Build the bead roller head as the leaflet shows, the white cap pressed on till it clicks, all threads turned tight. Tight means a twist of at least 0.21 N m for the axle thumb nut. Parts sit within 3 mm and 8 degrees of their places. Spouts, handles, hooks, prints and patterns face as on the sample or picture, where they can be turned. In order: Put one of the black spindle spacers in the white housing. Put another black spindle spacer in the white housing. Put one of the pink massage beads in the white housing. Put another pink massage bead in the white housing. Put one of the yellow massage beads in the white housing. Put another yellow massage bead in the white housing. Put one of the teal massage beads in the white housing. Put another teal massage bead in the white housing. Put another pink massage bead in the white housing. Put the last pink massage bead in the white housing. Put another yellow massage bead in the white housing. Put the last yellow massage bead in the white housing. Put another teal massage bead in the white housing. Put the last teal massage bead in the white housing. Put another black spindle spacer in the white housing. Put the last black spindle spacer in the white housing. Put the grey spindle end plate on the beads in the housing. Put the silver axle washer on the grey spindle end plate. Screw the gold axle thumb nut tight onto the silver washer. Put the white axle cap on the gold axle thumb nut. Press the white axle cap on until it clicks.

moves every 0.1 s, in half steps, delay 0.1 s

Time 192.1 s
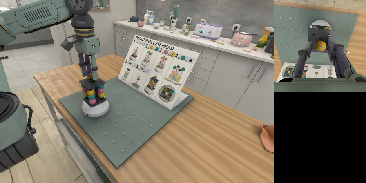C535 R456565369500600500416500555042e373534353

R501500503500394500500e499496497
R500500500500392500500e498500499
R500500500501390498500e499504502
R499500502500394500500e499504502
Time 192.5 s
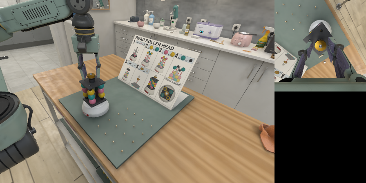C535 R456564369500600500403500477042e373533351

R499500502500392500500e500498500
R500500500500394500500e501502503
R500500500500394500500e501504503
R500500500500394500500e500502500
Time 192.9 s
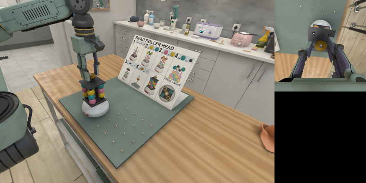C535 R456564369500600500449500414042e372533352

R500500500500392500500e498498496
R498500499500392500500e498500499
R498500499500392500500e499504502
R500500500500392500500e499502502
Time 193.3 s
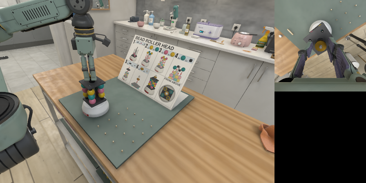C535 R456564369500600500526500403042e372533351

R500500500500390500500e499496497
R500500500500392500500e499502502
R498500499500394500500e499504502
R500500500500394500500e498500499
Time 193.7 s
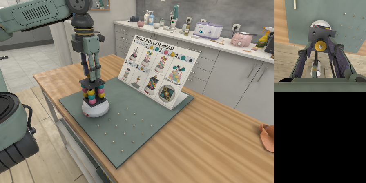C535 R456564369500600500588500452042e372533352

R500500500500392500500e499496497
R500500500500394500500e500500500
R501500498500394500500e501504503
R501500498500394500500e500502500
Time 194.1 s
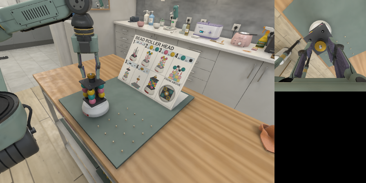C535 R456564369500600500595500531042e372533351

R500500500500394500500e499496497
R500500500500416500500e499492495
R500500500500460500500
R500502500500490500500
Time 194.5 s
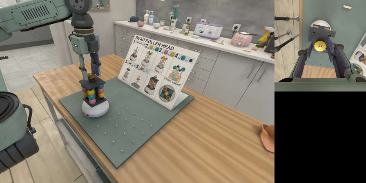C535 R456564369500600500550500586042e372532351

R500500500
hold
R500500500500500500478
hold
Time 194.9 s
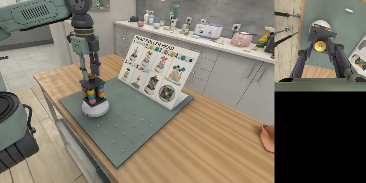C535 R456564369500600500546500589042e372532350

hold
hold
hold
hold
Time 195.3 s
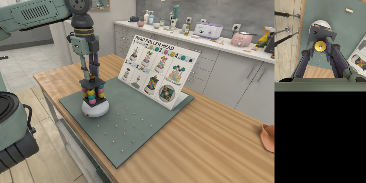C535 R456565369500600500546500589030e372532350

hold
hold
R500500500500524500500
R500500500500568500500
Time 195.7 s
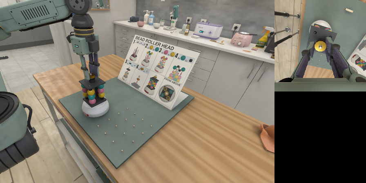C535 R456565369500600500548500588029e372532350

R499500502500598500500e507534527
R499500502500606500500e504512509
R500500500500608500500e499496497
R500500500500608500500e499496497
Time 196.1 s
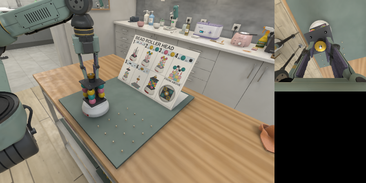C535 R456565369500600500594500535029e373537355

R500500500500608500500e502504504
R499500502500608500500e502502501
R499500502500608500500e499496497
R499500502500606500500e499496497
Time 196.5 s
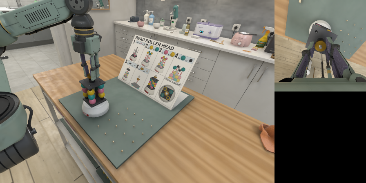C535 R456565369500600500590500455029e373537355

R500500500500606500500e502500501
R500500500502608501500e501496498
R499500502500606500500e500500500
R499500502500608500500e501504503
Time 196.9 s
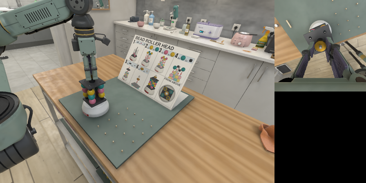C535 R456565369500600500530500405029e373537354

R499500502500608500500e500500500
R499500502500610500500e502500501
R500500500502608501500e499496497
R499500502500606500500e500500500
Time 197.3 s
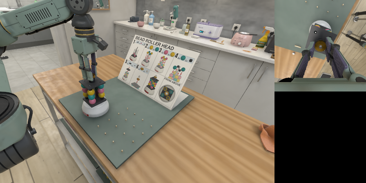C535 R456565369500600500452500412029e373537355

R499500502500610500500e499502502
R499500502500610500500e500500500
R499500502500608500500e501504503
R499500502501608498500e499498497
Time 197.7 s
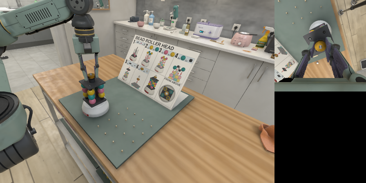C535 R456565369500600500403500475029e373537355

R499500502500606500500e498498499
R501500503500606500500e502500501
R501500503501608498500e500502500
R500500500501608498500e504518512
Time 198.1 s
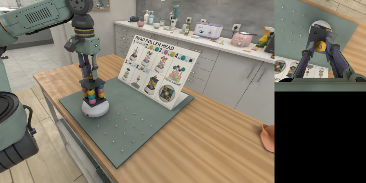C535 R456565369500600500415500553029e373537355

R500500500501584498500
R501500503500540500500
hold
hold
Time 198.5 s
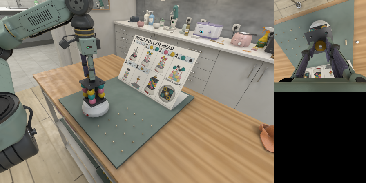C535 R456565369500600500449500586029e375542358

R502500501500500500513
hold
hold
hold
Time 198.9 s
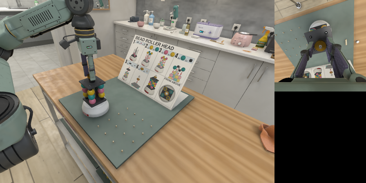C535 R456565369500600500450500587037e375542358

hold
hold
R500500500500492500500
R500500500500454500500e488470477
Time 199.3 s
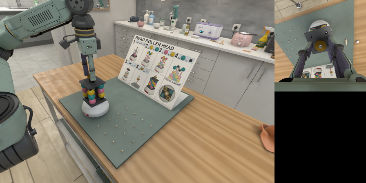C535 R456565369500600500449500586042e375542358

R500500500500414500500
R500498500501396498500e488458465
R500500500501396498500e494482483
R499500502500392500500e499494495
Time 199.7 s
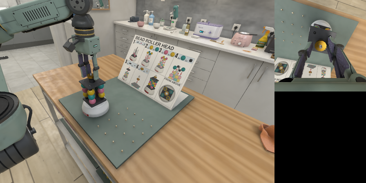C535 R456565369500600500408500540042e373534352

R499500502500392500500e499496497
R500500500500392500500e501502503
R500500500500392500500e501504503
R502500501500392500500e500500500
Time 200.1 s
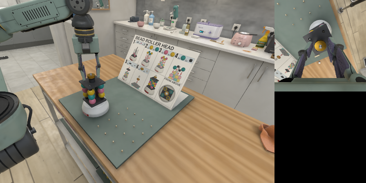C535 R456565369500600500407500462042e372533352

R500500500500392500500e499498497
R499500502500396500500e499502502
R499500502500394500500e499502502
R500500500500392500500e497502501
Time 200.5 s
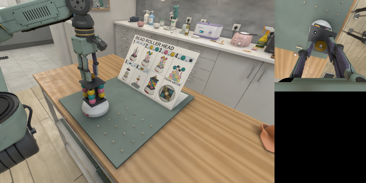C535 R456565369500600500463500407042e372533352

R498500499500390500500e498498496
R498500499501392498500e498500496
R500500500501394498500e499506502
R500500500500392500500e501504503
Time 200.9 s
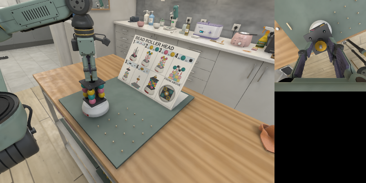C535 R456565369500600500542500409042e372533351

R500500500500394500500e500498500
R498500499500392500500e499502502
R498500499500392500500e499502502
R500500500500394500500e500500500
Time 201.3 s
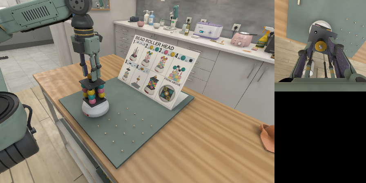C535 R455565369500600500594500467042e372533352

R501500498500392500500e499496497
R501500498500392500500e499498497
R500500500500392500500e501502503
R500500500498392499500e499502502
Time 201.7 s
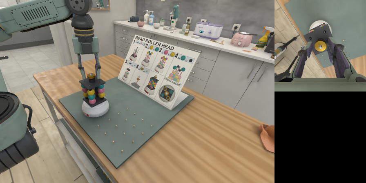C535 R456565369500600500589500545042e372533351

R500500500498398499500e499496497
R500500500500436500500
R500500500502476501500
hold
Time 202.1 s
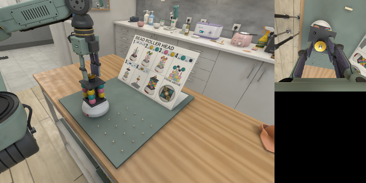C535 R456565369500600500549500587042e372532351

hold
R500500500500500500478
hold
hold
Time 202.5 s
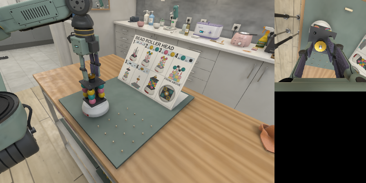C535 R456565369500600500549500587037e372532350

hold
hold
hold
hold
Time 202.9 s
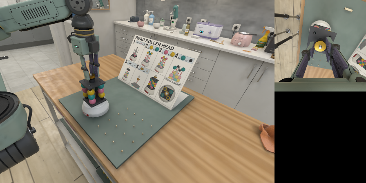C535 R456565369500600501549500587029e372532350

hold
R500500500498508499500
R500500500498546499500e505534526
R500500500500586500500e508538530
